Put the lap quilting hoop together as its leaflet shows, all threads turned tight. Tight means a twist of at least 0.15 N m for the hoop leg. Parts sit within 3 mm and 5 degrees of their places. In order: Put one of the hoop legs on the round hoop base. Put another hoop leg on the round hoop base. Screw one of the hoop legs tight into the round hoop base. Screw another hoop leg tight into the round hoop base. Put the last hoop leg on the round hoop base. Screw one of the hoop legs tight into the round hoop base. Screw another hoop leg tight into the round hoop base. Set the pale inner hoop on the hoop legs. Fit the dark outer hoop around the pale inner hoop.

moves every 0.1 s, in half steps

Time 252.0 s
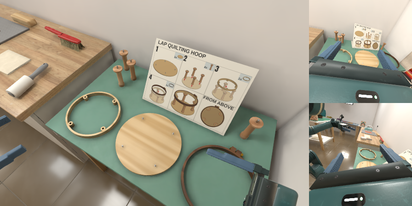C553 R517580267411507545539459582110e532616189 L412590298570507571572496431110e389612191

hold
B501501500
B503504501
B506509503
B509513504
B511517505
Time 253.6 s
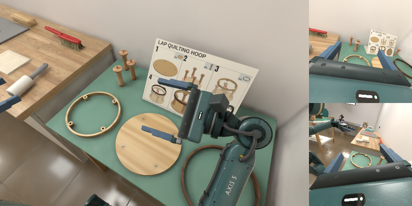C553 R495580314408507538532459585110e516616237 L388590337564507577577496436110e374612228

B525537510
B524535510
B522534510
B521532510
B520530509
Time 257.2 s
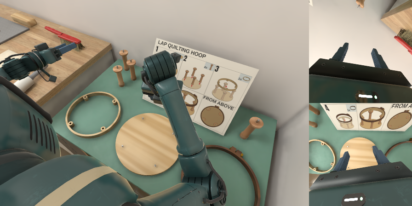C553 R507613340509595531596500472070e526606268 L410602406559510580421530554070e320597315

L563510480560552550500
L561512476560554550500
L556514473560556550500
L545514471557556546500
L537514471555554543500
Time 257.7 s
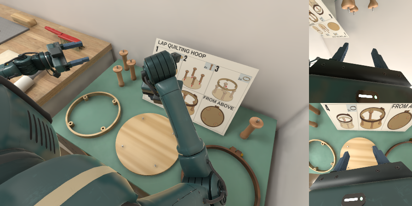C553 R507613340509594532596500473070e526606268 L426605399589507545462458582070e320590328

L531512468555556543500
L524514465557560544500
L516514465559560546500
L510514466562562547500
L506514468560562548500
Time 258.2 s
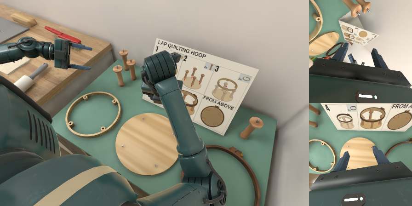C553 R507613340509594532596500473070e526606268 L433608389594534502529417547070e322578344

L505516473557560546500
L510516476556556547500
L515516481556550549500
L520514488557546552500
L525512493558542558500
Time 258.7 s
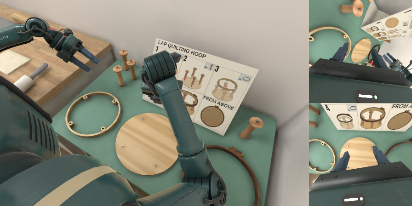C553 R507613340509594532596500473070e526606268 L437613383564576489572435475070e334578356

L530508498560536560500
L533500504562526558500
L529492503554516549500
L521488502539508533500
L510494500521502516500
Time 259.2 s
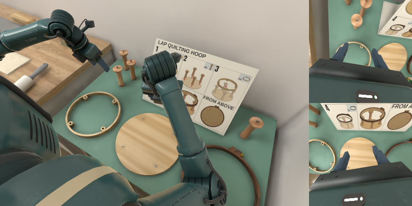C553 R507613340509594532596500473070e526606268 L444613383522595523579496438070e359579369

L502500500507500505500
L500500500
L500500500
R504500499500500500506 L501502504
R526504495500504500500e526484485 L505508528500498500500
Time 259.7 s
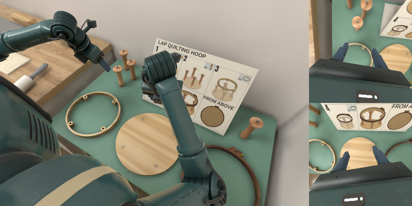C553 R507613340509594532596500473070e526606268 L445613383520594526579500438070e360580370

R551508492500510500500e551468466 L510516555504494497500
R579514489500516500500e566452449 L518524584505492495500
R599516484500520500500e569440436 L522530608505490495500
R608518482500522500500e557446434 L524530618507488495500
R613518483500522500500 L524530620509488494500
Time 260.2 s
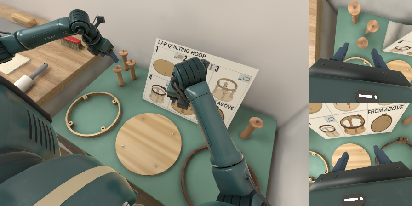C553 R529617337514594530591500458076e542594255 L450620407521593531584499445070e366580371

R613518483500522500500 L522530618509488494500
R614518481502524500500 L521528614509488494500
R612518481502524500500 L517522590507490497500
R612518481500522500500 L512514563506494497500
R612518481500522498500 L506506533
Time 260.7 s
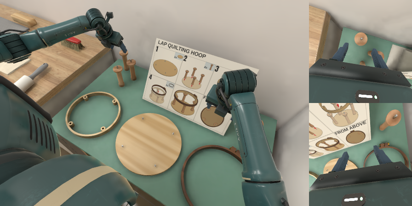C553 R560622332519595526580500440076e547589245 L455628433521590538588499453070e379580373

R613518483500522498500 L504500511
R608518482502522498500
R603516483502522498500 L500500500
R583512487500516498500
R555508492500510500500
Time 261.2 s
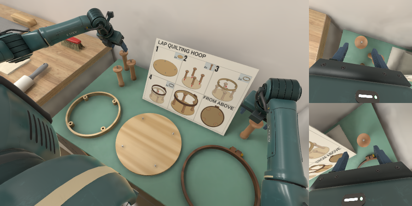C553 R589626327525594522567500425076e548586246 L455628434522590539588499453070e380580373

R528504497500506500500
hold
hold
hold
L508520509
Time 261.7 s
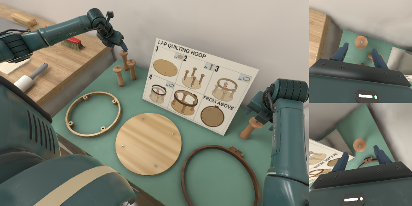C553 R592627327525594521565500424076e548585247 L455628434522590539588499453070e380580373

L514540518
L514550522
L512546522
R500500500 L510538519
L507526513
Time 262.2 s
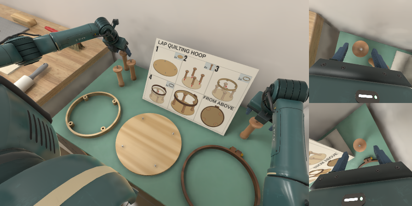C553 R592627327526594521565500424076e548585247 L459639439522590539589499454070e388582371

L503512507
hold
L500500500
hold
L500500500500500500460
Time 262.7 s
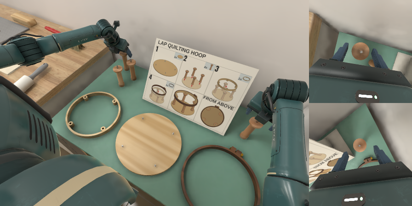C553 R592627327526594521565500424076e548585247 L459641440522589539589499454070e390583371

L500500500500500500460
L500500500500500500460
L500500500500500500460
L500500500500500500460
L500500500500500500490
L500500500500500500490
L500500500500500500490
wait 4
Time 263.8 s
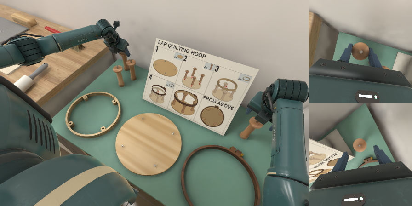C553 R592627327526594521565500424076e548585247 L459641440522589539589499454046e390583371

L500472498
L497440493
L485418474500502500500
L472414450500504500500
L461418434500506498500
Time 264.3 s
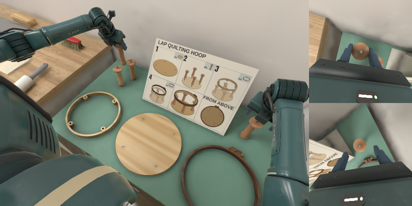C553 R592627327526594521565500424076e548585247 L456625435522589539588499452046e380579373

L455428421498508498500
L454434417498510500500
L454434415498510500500
L457436412498510500500
L460440408498510500500
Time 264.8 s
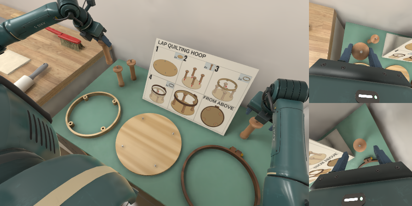C553 R592627327526594521565500424076e548585247 L443606412526589537583499444046e358574371

L473452401498514500500
L488464392498518500500
L509482386498522500500
L527500383498526500500
L542518388498528500500
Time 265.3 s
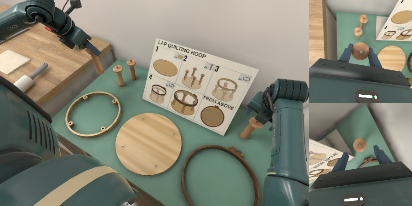C553 R592627327526594521565500424076e548585247 L442597383532589532572499430046e353573370

L553530392498528498500
L560536397500526498500
L560538399500526500500
L561538401500528500500
L561538401500528500500
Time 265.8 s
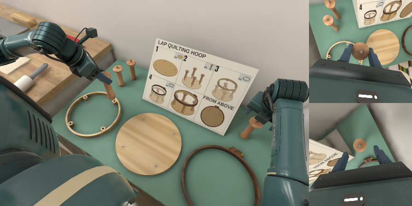C553 R592627327526594521565500424076e548585247 L457606355540589522552498414046e369583371

L559538401498526500500
L559538401498526498500
L559540401500526498500
L557538402500526500500
L557538400500528500500
